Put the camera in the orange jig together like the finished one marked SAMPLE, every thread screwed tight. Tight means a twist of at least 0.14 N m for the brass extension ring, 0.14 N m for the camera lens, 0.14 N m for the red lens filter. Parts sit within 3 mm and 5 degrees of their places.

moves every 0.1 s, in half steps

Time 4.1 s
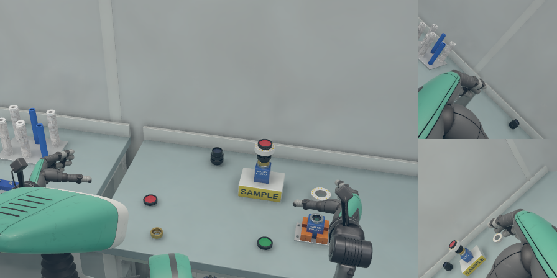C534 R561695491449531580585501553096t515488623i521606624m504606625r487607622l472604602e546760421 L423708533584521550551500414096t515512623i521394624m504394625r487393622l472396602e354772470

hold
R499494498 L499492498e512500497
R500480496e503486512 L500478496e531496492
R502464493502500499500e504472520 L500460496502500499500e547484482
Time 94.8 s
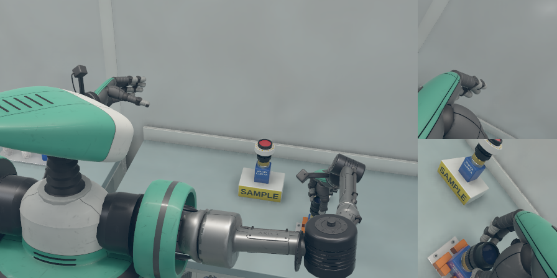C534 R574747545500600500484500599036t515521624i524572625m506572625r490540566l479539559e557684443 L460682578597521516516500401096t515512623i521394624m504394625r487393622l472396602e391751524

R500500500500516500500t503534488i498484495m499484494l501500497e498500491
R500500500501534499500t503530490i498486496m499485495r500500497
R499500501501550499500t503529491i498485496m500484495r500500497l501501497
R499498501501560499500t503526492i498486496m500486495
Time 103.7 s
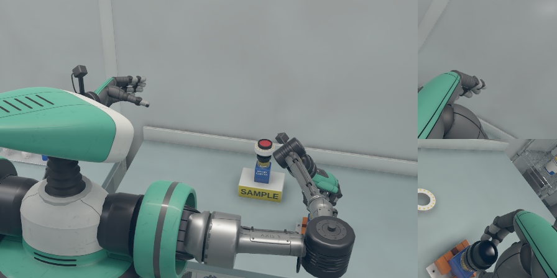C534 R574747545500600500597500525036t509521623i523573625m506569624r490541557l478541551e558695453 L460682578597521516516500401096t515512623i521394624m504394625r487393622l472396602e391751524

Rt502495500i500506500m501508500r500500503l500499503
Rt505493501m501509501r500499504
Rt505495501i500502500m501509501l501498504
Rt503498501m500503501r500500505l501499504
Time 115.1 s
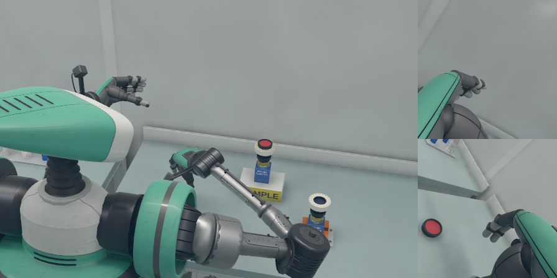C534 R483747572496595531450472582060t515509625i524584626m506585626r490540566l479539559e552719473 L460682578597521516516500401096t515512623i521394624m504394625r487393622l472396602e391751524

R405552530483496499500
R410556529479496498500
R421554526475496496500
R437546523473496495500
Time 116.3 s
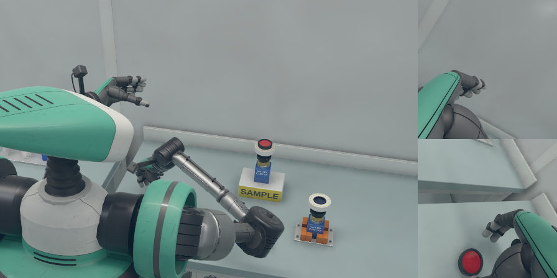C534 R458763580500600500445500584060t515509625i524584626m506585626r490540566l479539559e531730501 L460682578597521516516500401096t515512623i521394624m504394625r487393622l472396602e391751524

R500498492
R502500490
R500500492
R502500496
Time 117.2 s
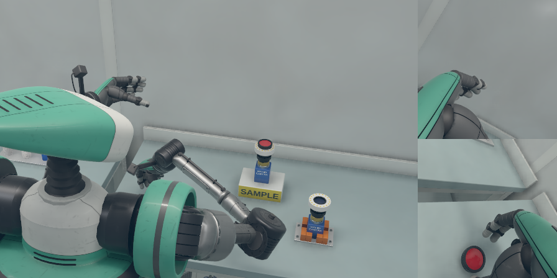C534 R458764578500600500445500584060t515509625i524584626m506585626r490540566l479539559e532731499 L460682578597521516516500401096t515512623i521394624m504394625r487393622l472396602e391751524

R497526497t500508500i500492500m500491500
R500526497t500511500i500489500m500488500
R501522499t500502500i500497500m500499500
R500516500t500510498i500495499m500495498r500500499l500500499
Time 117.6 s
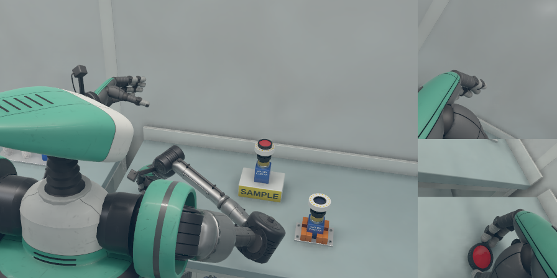C534 R458769578500600500445500584043t515518625i524575626m506575626r490540566l479539559e532732498 L460682578597521516516500401096t515512623i521394624m504394625r487393622l472396602e391751524

R500508500t500501500i500497500m500497500r499500500l500500501
Rt500503500i500496500l500500501
Rt500508499i500496500m500497500l500500499
R500500500t502522495i499491498m500493497r500500497l500500497
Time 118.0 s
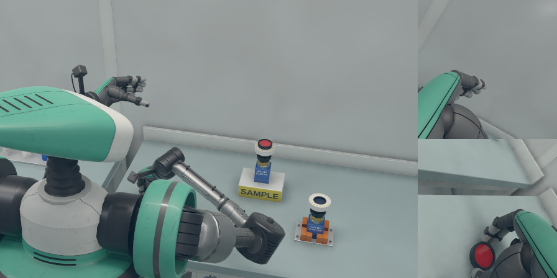C534 R458770578500600500445500584038t515520624i524573626m506573626r490540566l479539560e532733498 L460682578597521516516500401096t515512623i521394624m504394625r487393622l472396602e391751524

Rt502526493i499489497m500490496l501500497
R504490499506498500500t501516496i499492498m500493497r500500497l501501497
R509474495518492502500t501507499i499496499m500496499r500500497
R526456490528488504500t501506499i499497499m500497499l501500498
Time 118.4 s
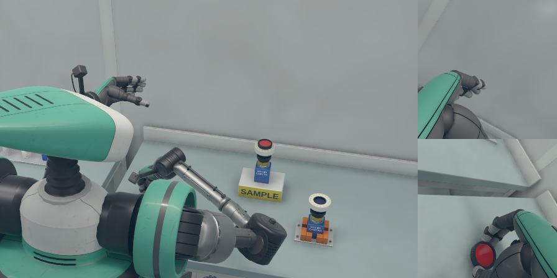C534 R459768578499600505444495582035t515523624i524572625m506573625r490540562l479540556e533732496 L460682579597521516516500401096t515512623i521394624m504394625r487393622l472396602e391751524

R548446481531486504500t501505499r500500497l500500498
R572442475531486501500t500506499l500500498
R588446471528484498500t500509498r500501497l500500498
R596450472523480495500t501512498i500494500m500495499l500501498
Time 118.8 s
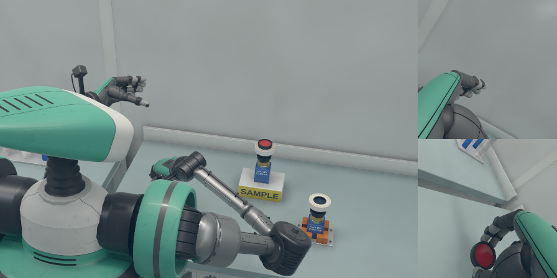C534 R471757574497596526436478574036t515522624i523572625m506573625r490540559l478540553e546725482 L460682578597521516516500401096t515512623i521394624m504394625r487393622l472396602e391751524

R602454472513478491500t501513497i499494499r500501498
R603456473506478486500t501516496i499491498m500492498r500501498l500501499
R603456473501478483500t501514497i499491498r500501499l500501499
R605460472497478481500t501513497r500501499
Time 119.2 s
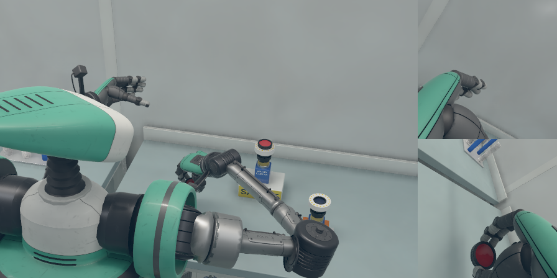C534 R491748568501594533424479561035t515523624i524572625m507573625r490541557l478541551e556710468 L460682578597521516516500401096t515512623i521394624m504394625r487393622l472396602e391751524

R605462472497478481500t501512498i499493499r500502499
R606462474495478483500m499493499
R606464474494478481500t501512498i499494499m499494499
R607466472491478481500t501511498m500495499
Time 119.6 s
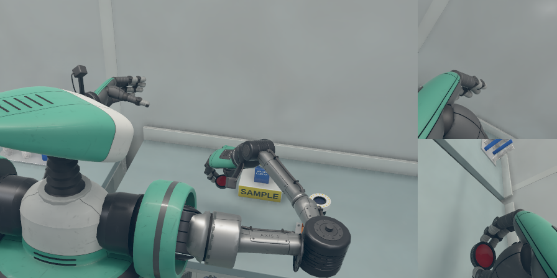C534 R513741563508594532414491550035t515522624i524571625m506572625r490543556l478542551e558700458 L460682578597521516516500401096t515512623i521394624m504394625r487393622l472396602e391751524

R606468471491478481500t501509499i500496500m500496499
R606468471492478483500t501508499
R606470471491478484500t501507499i500497500m500497499
R609470471488478484500t501505499m500498499r500499501l501499501
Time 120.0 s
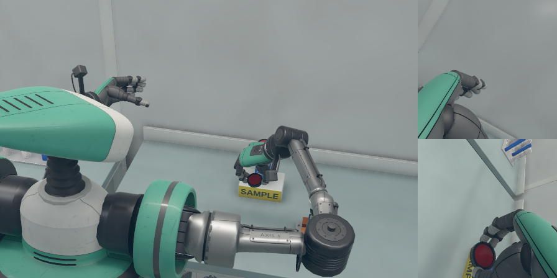C534 R534735557515594529407504536036t515521624i524572626m506572625r490543556l478542551e559694454 L460682578597521516516500401096t515512623i521394624m504394625r487393622l472396602e391751524

R609474471485478487500t500504499i499498499r500499503l501499502
R610478472482480492500t500503499m500499499r500499504l501499503
R612482474477480502500i500499500m500499500l500499503e499522552
R607490475474482510500t500507499i500497500m500497500r500499502
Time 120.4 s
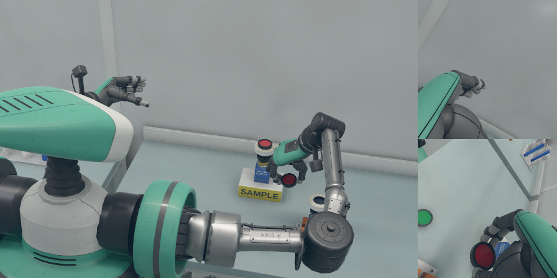C534 R556731551517596522403512521037t515521624i524572625m506573625r490542560l479540554e559696459 L460682578597521516516500401096t515512623i521394624m504394625r487393622l472396602e391751524

R592498479472484514500t501512498i499494499m500495499r499500500l501500500
R569508483472486517500t501514497i499493498m500493498r499501498l500501498
R547512489472486520500t501512498m500494498r500501497
R527512494477488516500t501510498i500495499l500501498e483498576
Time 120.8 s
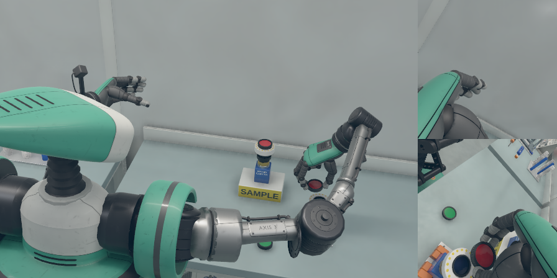C534 R572731547504600507401503510035t515522624i524572625m506572625r490542558l478541553e556701475 L460682578597521516516500401096t515512623i521394624m504394625r487393622l472396602e391751524

R510506499485494508500t501509499m500495499r500501498l500501498
hold
Rt500506499i499497500m500497499
Rt500505499i499498500r500500501l501499501
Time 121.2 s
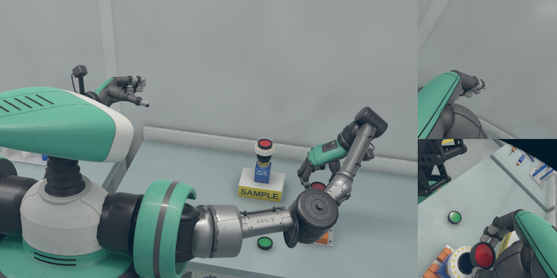C534 R573732547500600500400500507036t515521624i524572625m506572625r490543556l478542551e555700480 L460682578597521516516500401096t515512623i521394624m504394625r487393622l472396602e391751524

R500502500t500504499m500498499r500499502l501499502
R504510496r500499502l501499502
R509518492r500499502
R509522489500500497500t500507499
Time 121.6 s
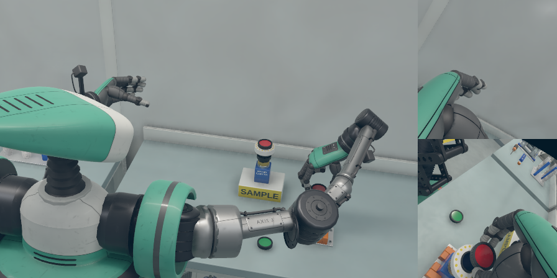C534 R574734546500600500400500507037t515521624i524572626m506572625r490542559l479541553e555700480 L460682579597521516516500401096t515512623i521394624m504394625r487393622l472396602e391751524

R506522492t500508499i500497499m500497499
R504518496r500500499l500500499
R501514499r500501498
R500510500
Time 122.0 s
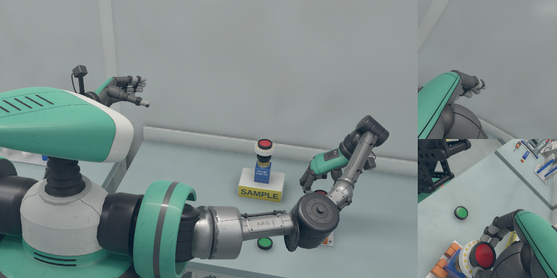C534 R575738545501600500400501507036t515522624i524572625m506573625r490542558l478541553e556701478 L460682578597521516516500401096t515512623i521394624m504394625r487393622l472396602e391751524

R499508501i499496500
R500506500
R500506500
hold
